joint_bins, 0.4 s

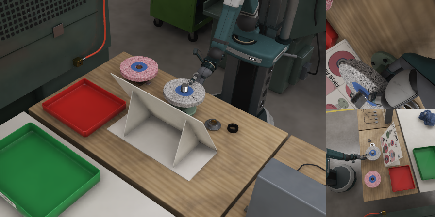R joints -5 25 125 -42 171, 676 47 89, 94 18 30, 32 -9 -94, 15, tips 16 31 124, 21 62 125, 4 61 125. Torso joints 471. Base. Camera 1904 761 1180, -62 -43 -65, -59 80 4

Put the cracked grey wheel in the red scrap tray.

128 119 128 137 128 0 128 128 128 128 128 128 128 128 128 128 128 128 128
